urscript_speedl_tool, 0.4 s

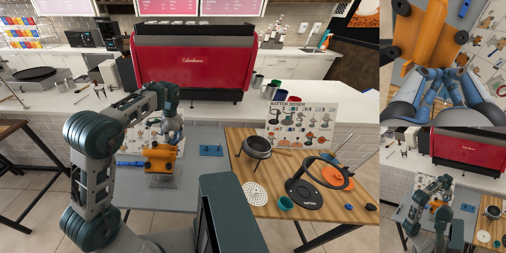R -82 508 510, 0 100 0, 40 0 92, 5, tips 0 -12 158, 13 0 158, 0 13 158, -13 0 158. Base. Head -98 39. Camera 724, 0 63 77, 100 0 0

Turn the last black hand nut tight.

speedl(in_tool([-0.001, 0.000, 0.001, 0.00, 0.00, 2.07]), a=5)
rq_move(246)
set_thumb([0.000, -0.003, 0.000])
set_index([-0.003, 0.000, 0.000])
set_middle([0.000, 0.000, 0.000])
set_ring([0.000, 0.000, 0.000])
set_base([0.000, 0.000, 0.000])
set_head([0.00, 0.00])
